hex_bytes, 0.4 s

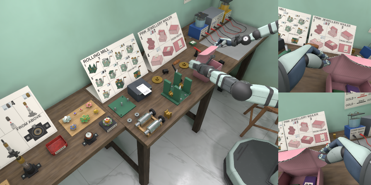R 519 848 1244, -82 49 -31, -36 0 93, 0, tips 12 30 104, 18 40 105, 3 42 104, -11 43 102. L 352 850 1080, 32 48 82, 93 1 -37, 0, tips 12 -34 105, 17 -44 106, 3 -46 105, -11 -47 103. Base. Camera 996, -2 72 69, 100 2 0

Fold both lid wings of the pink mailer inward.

7F571A81D4D18ED98BFFF8008008007F77EF7F58008008008008008007FB8EB826B1F8EA673FFF800800800800800800800800800800800800800800800
